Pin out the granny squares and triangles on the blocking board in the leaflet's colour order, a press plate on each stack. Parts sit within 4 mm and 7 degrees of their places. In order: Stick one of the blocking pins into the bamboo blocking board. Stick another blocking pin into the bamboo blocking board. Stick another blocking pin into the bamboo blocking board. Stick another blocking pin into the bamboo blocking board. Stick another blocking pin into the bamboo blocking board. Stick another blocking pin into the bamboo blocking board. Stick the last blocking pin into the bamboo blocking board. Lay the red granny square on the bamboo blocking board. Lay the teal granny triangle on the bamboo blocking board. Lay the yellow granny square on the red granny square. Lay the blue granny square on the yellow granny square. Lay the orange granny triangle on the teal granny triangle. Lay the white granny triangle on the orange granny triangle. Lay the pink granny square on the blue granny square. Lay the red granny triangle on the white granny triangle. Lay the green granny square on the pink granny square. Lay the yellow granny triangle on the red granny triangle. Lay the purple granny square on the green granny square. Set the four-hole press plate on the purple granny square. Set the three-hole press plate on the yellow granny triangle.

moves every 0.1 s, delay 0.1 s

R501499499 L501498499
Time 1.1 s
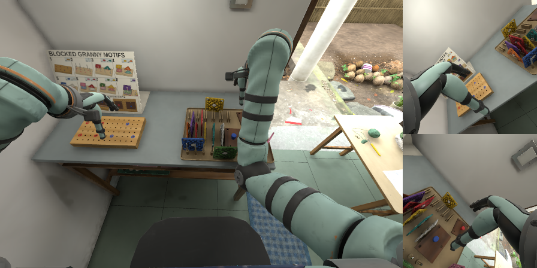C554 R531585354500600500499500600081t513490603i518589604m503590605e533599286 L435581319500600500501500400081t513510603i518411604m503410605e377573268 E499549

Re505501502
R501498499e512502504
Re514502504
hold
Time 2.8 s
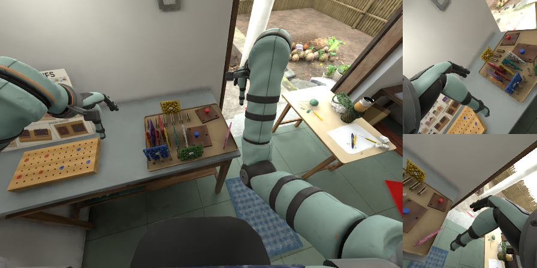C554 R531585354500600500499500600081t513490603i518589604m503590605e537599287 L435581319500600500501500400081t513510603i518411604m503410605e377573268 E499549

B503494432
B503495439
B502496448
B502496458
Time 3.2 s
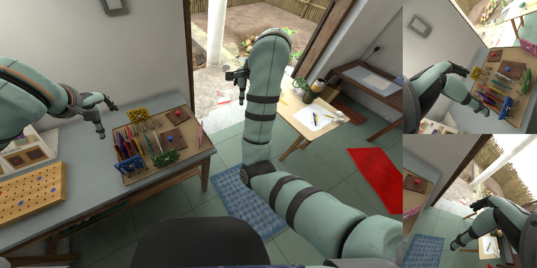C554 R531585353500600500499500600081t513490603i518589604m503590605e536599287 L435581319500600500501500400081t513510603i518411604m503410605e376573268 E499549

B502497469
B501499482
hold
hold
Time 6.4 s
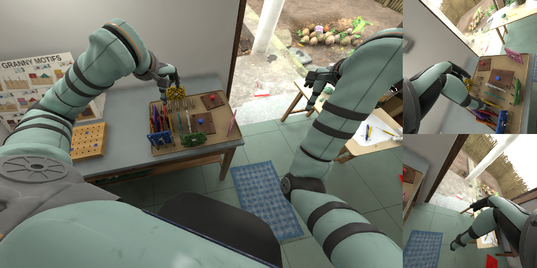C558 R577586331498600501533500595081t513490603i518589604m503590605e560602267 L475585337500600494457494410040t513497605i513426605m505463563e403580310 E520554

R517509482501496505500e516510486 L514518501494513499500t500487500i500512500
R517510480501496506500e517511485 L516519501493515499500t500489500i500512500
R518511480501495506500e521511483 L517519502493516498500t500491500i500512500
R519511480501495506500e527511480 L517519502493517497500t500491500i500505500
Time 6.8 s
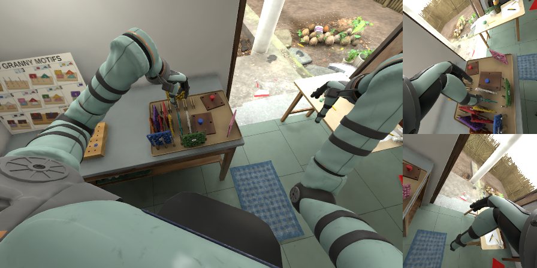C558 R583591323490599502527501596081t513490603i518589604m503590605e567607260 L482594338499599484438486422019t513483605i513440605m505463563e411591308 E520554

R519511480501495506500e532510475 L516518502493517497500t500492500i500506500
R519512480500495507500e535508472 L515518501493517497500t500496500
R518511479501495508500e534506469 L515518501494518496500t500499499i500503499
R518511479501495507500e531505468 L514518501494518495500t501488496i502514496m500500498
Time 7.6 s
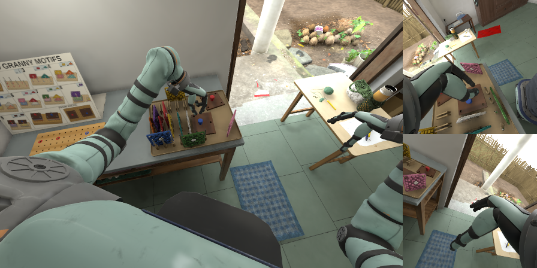C558 R599602306470595501510502599081t513490603i518589604m503590605e589613236 L494612340498593463406486470000t513469603i514454604m505463562e428603305 E520554

R516511481501496506500 L509519500496515493500e520508497
R516511482501496505500 L507518498496512493500e518508496
R515510483501497504500 L504517497497510494500t500501500e512506496
R512507485500497503500 L502515497498508496500e509504497
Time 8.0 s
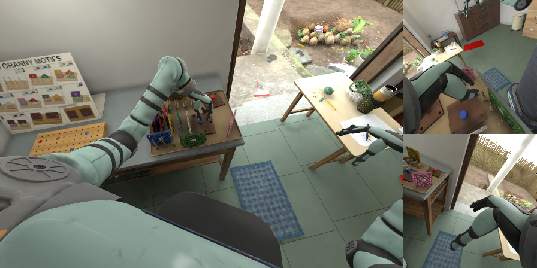C558 R606608298462592501504500600081t513490603i518589604m503590605e590614229 L498621339499590457400495491005t513473605i513448605m505463562e435606303 E520554

R510506487500498502500 L502513497499506497500e508503497
R509505489500499502500 L500511497499504498500e506503496
R506504492500499502500 L499508497499502498500
hold
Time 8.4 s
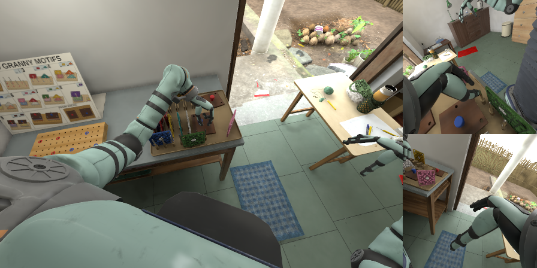C558 R611611293458591500501500600081t513490603i518589604m503590605e592614225 L499628338500589454400500500006t513474605i513448605m505463562e438608301 E520554

R500499498 L499500499
R499498499
hold
hold
hold
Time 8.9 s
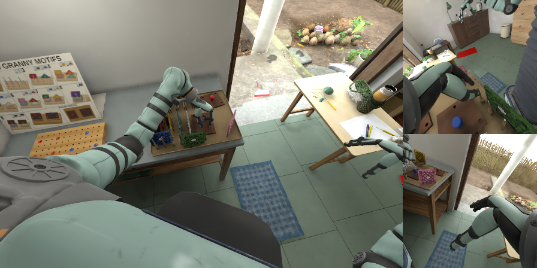C558 R611611292457590500501500600081t513490603i518589604m503590605e592614225 L499628338500589454400500500006t513474605i513448605m505463562e438608301 E520554

hold
R499498499 L499498499
L499497499
R499497499
L499498499
hold
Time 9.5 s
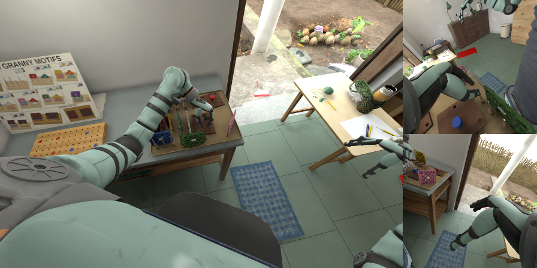C558 R611611292457590500501500600081t513490603i518589604m503590605e592614225 L499628338500589454400500500006t513474605i513448605m505463562e437608301 E520554

R499499499
L499501499
L500508497
L501512496
L500512496
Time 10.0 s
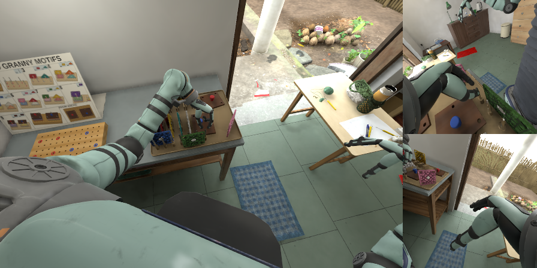C558 R611611292457591500501500600081t513490603i518589604m503590605e592614225 L499631337500589454400500500006t513474605i513448605m505463562e438609300 E520554

L500510497
L499507498
L499504498
hold
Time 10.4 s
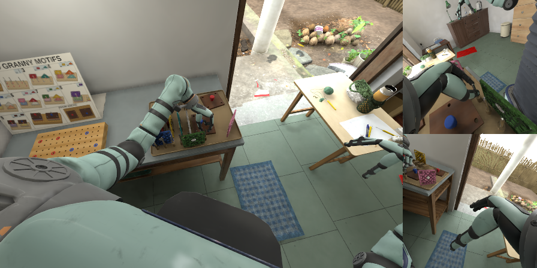C558 R611611292457590500501500600081t513490603i518589604m503590605e592614225 L499635336500589454400500500006t513474605i513448605m505463562e439611298 E520554

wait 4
Lt500495500i500504500
L500499499i500505500
Lt500495500
Lt500495500i501505500
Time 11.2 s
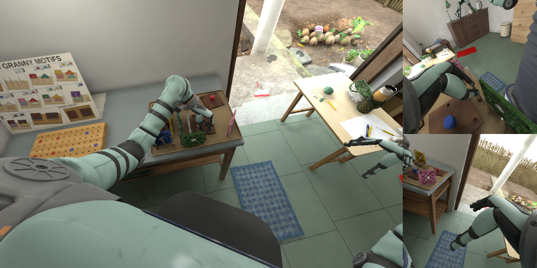C558 R611611292457590500501500600081t513490603i518589604m503590605e592614225 L499636336500589454400500500000t513470605i513451605m505463562e439611298 E520554

Lt500495500i501505500
Lt500499499i500502499
Lt501495498i501505498m500500498
Lm500500497
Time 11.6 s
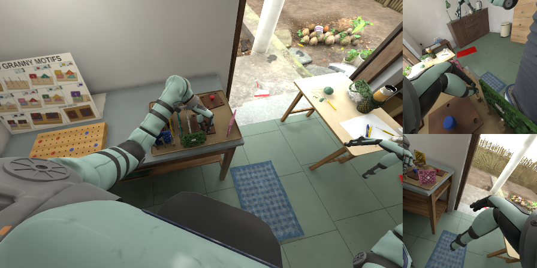C558 R611611292457590500501500600081t513490603i518589604m503590605e592614225 L500635336500589454400500500000t513469605i513453606m505463562e439611298 E520554

L499496500t501493498i501506498
L499488500m500500497
L499478499
L499467499e495491511
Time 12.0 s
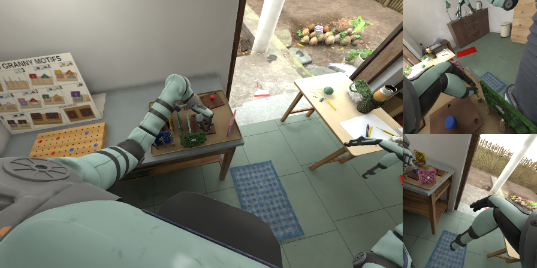C558 R611611292457590500501500600081t513490603i518589604m503590605e592614225 L499632336500589455400500500000t513468604i514453605m505463559e437609299 E520554

L499459499500499500500m500500498
L496453499500495500500
L487456499500489500500
L470468498499481500500e467498493
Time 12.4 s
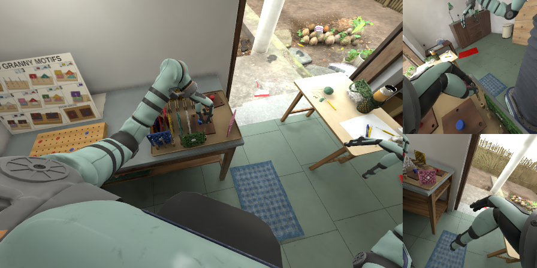C558 R611611292457590500501500600081t513490603i518589604m503590605e592614225 L499617336501589455400500496000t513468604i514453605m505463557e433605304 E520554

L454480498499475499500e460506478
L445487498500475499500e456505471
L442491497499476500500e456502468
L441493498499477500500e460501465
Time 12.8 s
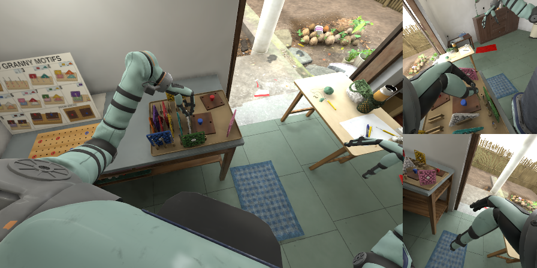C558 R611611292457590500501500600081t513490603i518589604m503590605e592614225 L479606336519589459409501459000t513468604i514453605m505463557e411606293 E520554

L441495498499477500500e464500464
L440496498499478500500e468499463
L439496497500479501500e474498463
L439497497500479501500e479497464
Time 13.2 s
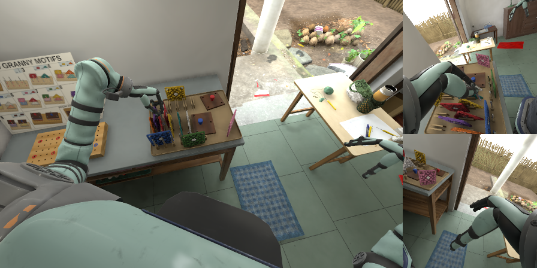C558 R611611292457590500501500600081t513490603i518589604m503590605e592614225 L453603336532589468428501430000t513468604i514453605m505463557e397605276 E520554

L439498497500479500500e482497466
L439499497500479500500e486497469
L439499497499479501500e490497472
L439499497499479501500e493497476
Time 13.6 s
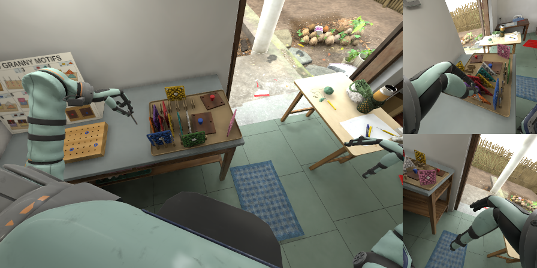C558 R611611292457590500501500600081t513490603i518589604m503590605e592614225 L430603335540589478450501413000t513468604i514453605m505463557e392604265 E520554

L439500497500479501500e494498479
L438501496500479501500e495498483
L439501496500480501500e497498487
L439501496500479501500e498498491
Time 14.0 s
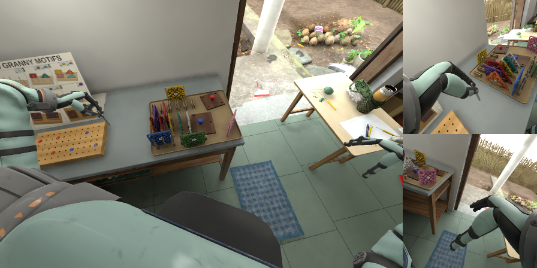C558 R611611292457590500501500600081t513490603i518589604m503590605e592614225 L404603335545589491480501402000t513468604i514453605m505463557e389603256 E520554

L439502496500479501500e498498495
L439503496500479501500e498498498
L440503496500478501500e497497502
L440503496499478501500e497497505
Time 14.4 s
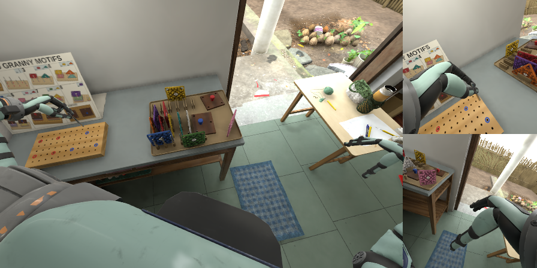C558 R611611293457591500501500600081t513490603i518589604m503590605e592614225 L374604335546589507515500401000t513468604i514453605m505463557e388602255 E520554

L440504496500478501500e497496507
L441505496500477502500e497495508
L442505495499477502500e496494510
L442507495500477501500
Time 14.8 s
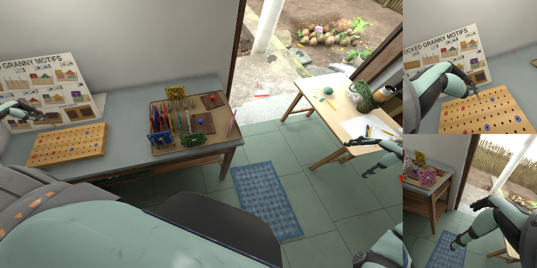C558 R611611293458591500501500600081t513490603i518589604m503590605e592614225 L347606335541589521547500411000t513466604i514456605m505463557e385599259 E520554

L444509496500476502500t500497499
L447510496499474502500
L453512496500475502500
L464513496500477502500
